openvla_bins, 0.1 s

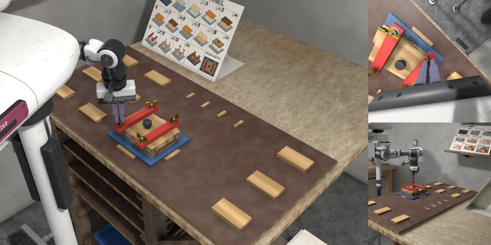R -198 -15 1365, 1 78 63, -99 10 -12, 5. Base. Camera 1837, 0 -77 -63

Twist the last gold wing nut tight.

128 128 128 129 156 152 0 128 128 128
